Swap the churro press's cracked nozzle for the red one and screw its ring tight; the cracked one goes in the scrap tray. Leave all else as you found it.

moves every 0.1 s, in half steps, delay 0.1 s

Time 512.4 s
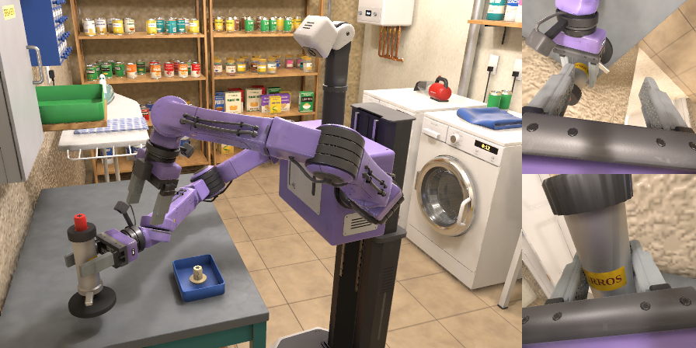C522 R400637451437500423423500563050e459639574 L437610463468595496571521433080e533564436

R502560501
R502558501
R502550501
R502536501
R502520501
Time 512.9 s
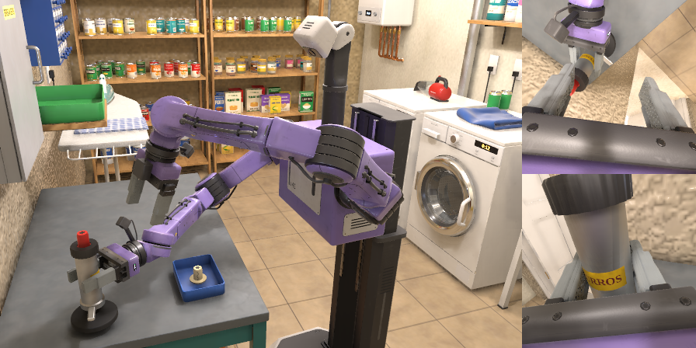C522 R399649452436500423423500564050e463646573 L437610463468595496571521433080e533564436

hold
hold
R502502501501500498500
hold
hold
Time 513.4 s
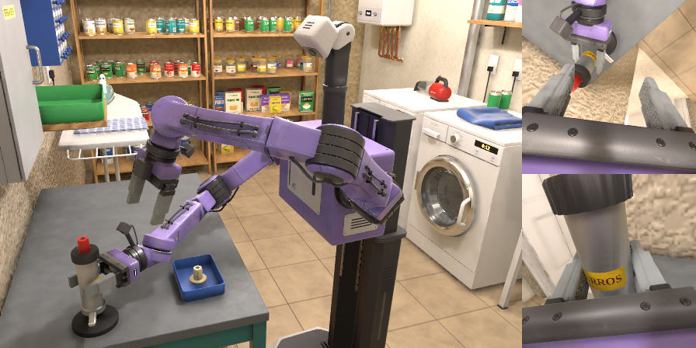C522 R399650451437500423423500563050e464647573 L437610463468595496571521433080e533564436

hold
R502502501500500500530
hold
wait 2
R502500505
R514496521e496510527
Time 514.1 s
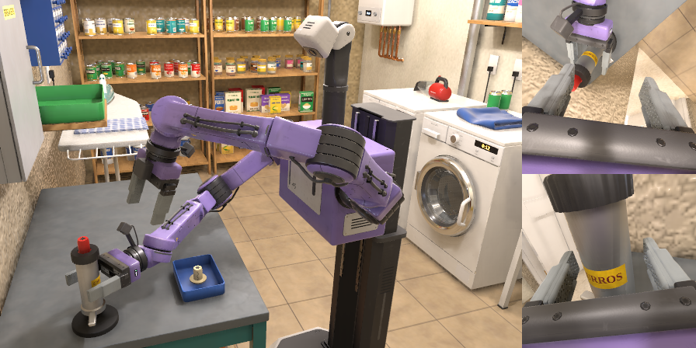C522 R400651452437500423423500563080e464647573 L437610463468595496571521433080e533564436

R530490539e489512555
R549482562504500497500e479504583
R561474575507500495500e469486599
R564466578515500487500e459458596
R560462572525498481500e455434583
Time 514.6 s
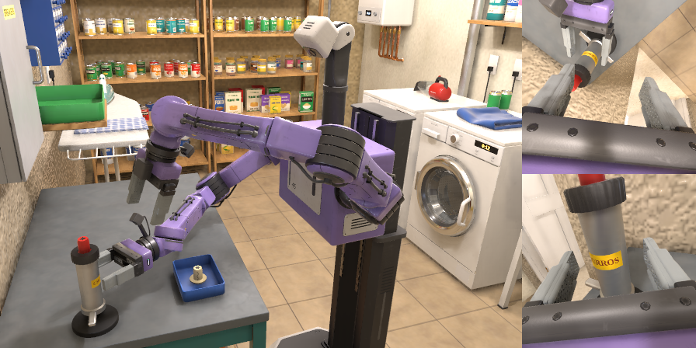C522 R409647463436503423423500564080e459646590 L437610464468595496571521433080e533565436

R550460561530498475500
R543464548533498474500
R534468539530500475500
R529470532526500479500
R521476526521500484500
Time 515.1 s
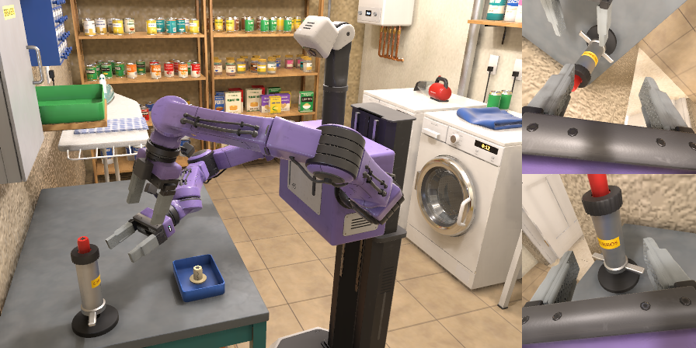C522 R419639475440530426423500563080e451629600 L437610463468595496571521433080e533565436

R515482519517500488500
R510490512
R504496504504500496500
hold
hold
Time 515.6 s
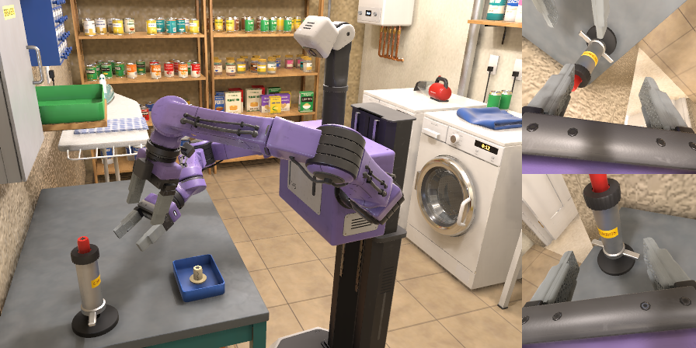C522 R421636478442541429423500563080e450624600 L437610463468595495571521433080e533565436

hold
hold
hold
hold
hold
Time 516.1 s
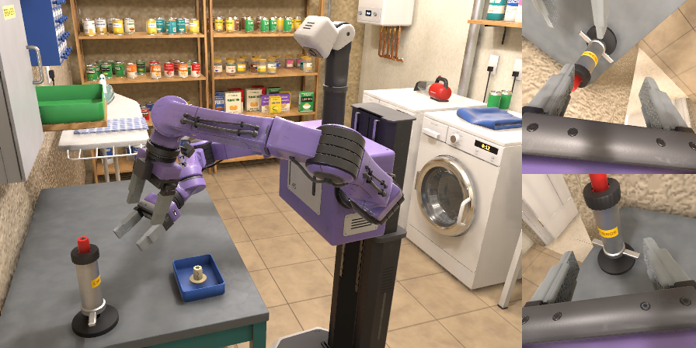C522 R421636478442541429423500563080e450624600 L437610463468595495571521433080e533565436

hold
hold
hold
hold
hold
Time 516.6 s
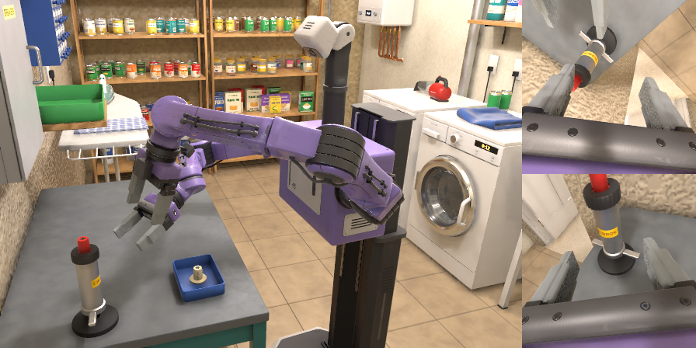C522 R421636478442541429423500563080e450624600 L437610463468595495571521433080e533565436

done
